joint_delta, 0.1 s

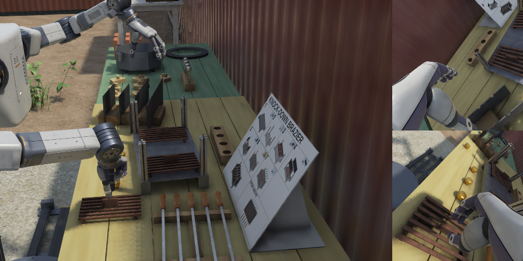R joints 50 80 -66 114 113 -61 -69, 389 -296 68, 0 0 -100, -1 100 0, 24, tips 15 27 124, 23 66 125, 6 67 125, -10 40 66, -22 39 59. L joints 77 70 -54 112 85 -78 16, 520 302 293, 0 0 -100, -91 42 0, 96, tips 15 12 123, 21 -105 124, 5 -106 126, -12 -106 121, -28 -103 103. Torso joints 654. Base. Camera 501 -1454 732, 11 91 -39, 99 -12 -2

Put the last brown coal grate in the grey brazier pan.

R498499499498498502498501t500500500i500500500m500501500r500500500l500500500 Lt500500501i500500500m500500500r500500500l500499499 B500500500
